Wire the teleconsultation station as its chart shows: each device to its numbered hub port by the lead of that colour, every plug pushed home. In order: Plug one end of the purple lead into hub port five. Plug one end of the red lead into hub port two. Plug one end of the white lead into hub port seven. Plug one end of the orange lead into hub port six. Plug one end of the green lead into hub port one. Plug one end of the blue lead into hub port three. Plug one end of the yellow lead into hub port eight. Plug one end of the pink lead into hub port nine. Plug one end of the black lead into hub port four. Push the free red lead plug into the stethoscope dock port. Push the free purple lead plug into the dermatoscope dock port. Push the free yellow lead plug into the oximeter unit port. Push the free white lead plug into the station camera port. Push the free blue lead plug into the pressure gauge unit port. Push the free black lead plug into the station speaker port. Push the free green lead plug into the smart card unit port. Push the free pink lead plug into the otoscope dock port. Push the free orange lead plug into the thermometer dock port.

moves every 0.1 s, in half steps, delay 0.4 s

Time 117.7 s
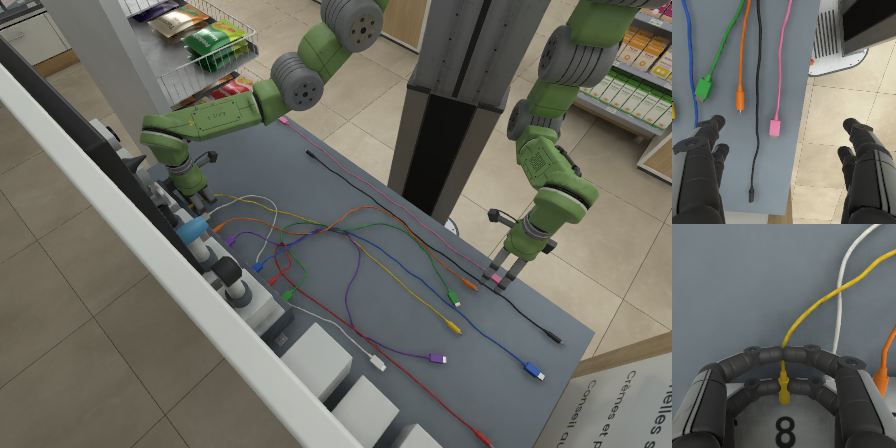C558 R414699387501600500571500430000t519493631i518505630m482510629r482489629e483630421 L602688339500600500562500578126t518574647i518426647m482426647r482574647e621649410

Rt500497501i500505501m500505501r500496501
R503496500r500499500
R506488501i500499500m500505501
R507476502i500499500m500504502r500501500
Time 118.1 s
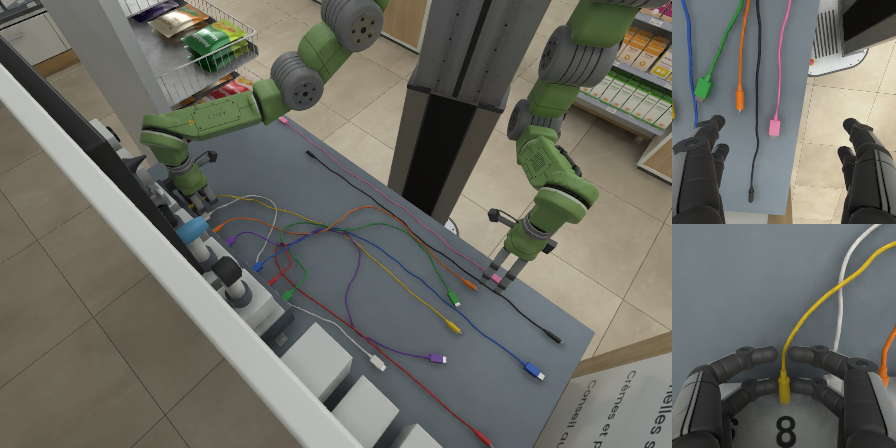C558 R414699387500600500571500430012t519485630i518514630m482514630r482485630e483629421 L602688339500600500562500578126t518574647i518426647m482426647r482574647e621649410

R511462507
R514452514501502502500t500497500i500503500m500502500r500497500
R523456531501514502500t500494500i500506500m500503499r500494500
R531466547502526499500
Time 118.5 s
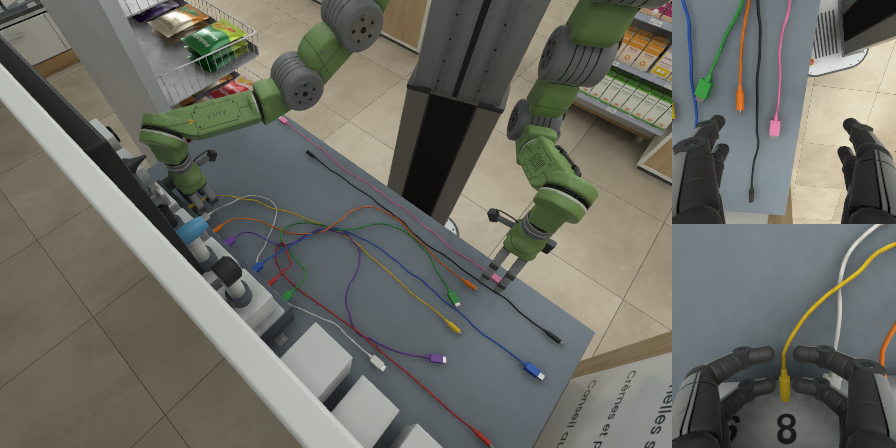C558 R414698388501600500571499430017t519484631i518517630m482518630r482483630e483630422 L602688339500600500562500578126t518574647i518426647m482426647r482574647e621649410

R541480559500534497500r500497500
R545492564500536497500
R547500567502538499500
R546500568502538499500
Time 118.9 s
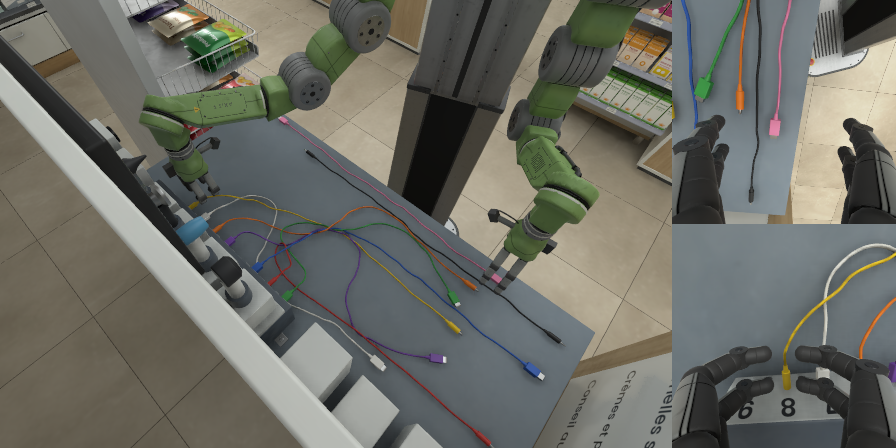C558 R418689392499600500567500425024t519480631i518520630m482521631r482480631e487631424 L602688339500600500562500578126t518574647i518426647m482426647r482574647e621649410

R546500568502536499500
R546500568500536500500
R546500568502538499500
R547500567502538499500
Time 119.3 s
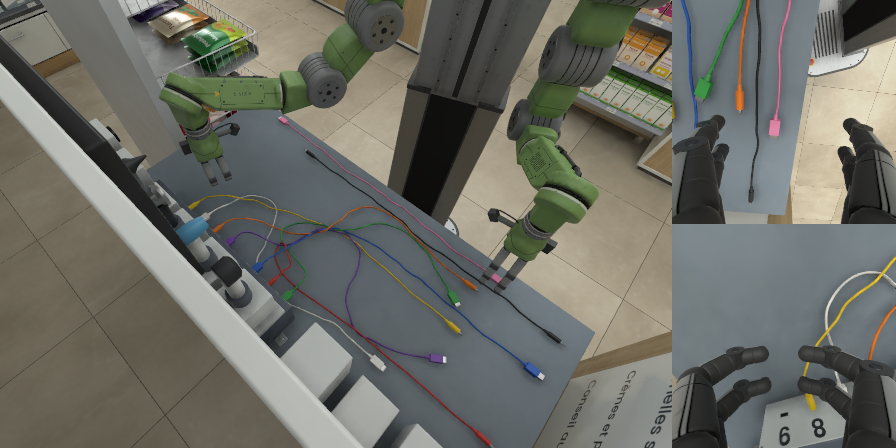C558 R427687405500600500545500411028t519478631i518522631m482522630r482478631e497636431 L602688339500600500562500578126t518574647i518426647m482426647r482574647e621649410

R547500567502538499500
R546500568502536499500
R545500567502536499500
R545500567500536500500
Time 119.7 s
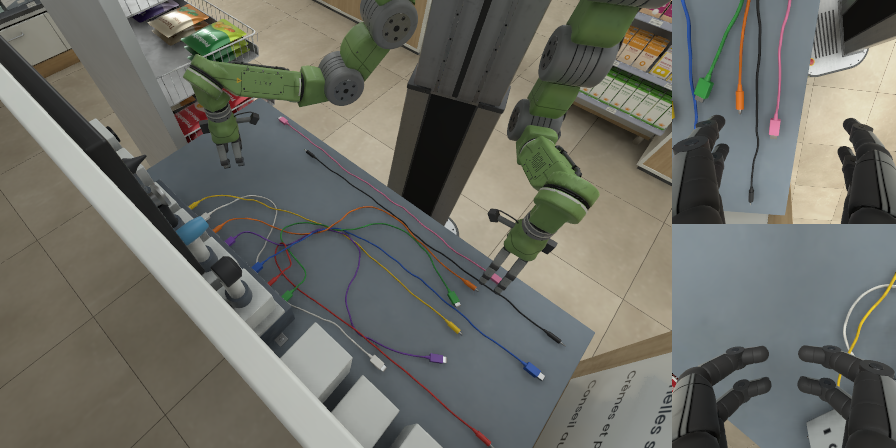C558 R436687419500600500519500402028t519478631i518522631m482522630r482478631e508640438 L602688339500600500562500578126t518574647i518426647m482426647r482574647e621649410

R547500567500538500500
R547500567502538499500
R545500567502536499500
R545500567502536499500
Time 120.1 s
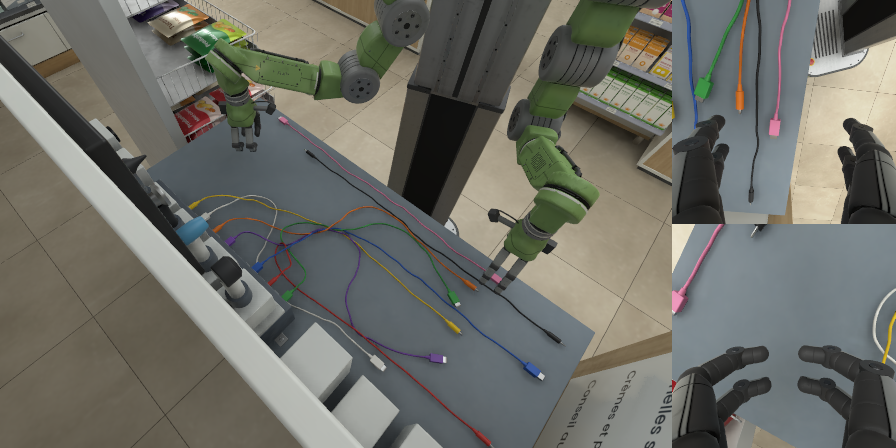C558 R445687434500600500493500400028t519478631i518522631m482522630r482478631e518642442 L602688339500600500562500578126t518574647i518426647m482426647r482574647e621649410

R545502567502536499500
R543504565502536499500
R541518562502536499500
R538532556502534499500
